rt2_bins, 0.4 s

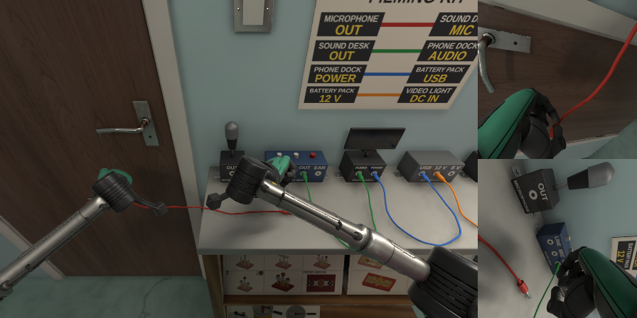R 515 -119 82, 7 -63 -78, 100 3 7, 6, tips 17 31 106, 18 62 108, 7 43 74, -10 40 66, -21 39 59. L 533 349 26, 4 63 -77, -100 -1 -7, 0, tips 17 -36 106, 19 -53 108, 6 -44 67, -10 -42 59, -22 -41 53. Base. Head 0 34. Camera 127 1 497, 78 0 -63, 0 -100 0

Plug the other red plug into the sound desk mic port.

0 128 128 121 128 128 124 238 128 128 128 128 128 128 128 128 128 128 128 128 128 128 128 128 128 128 128 128 128 254 128 128 128 128 128 128 128 128 128 128 128 128 128 128 128 128 128 128 128 128
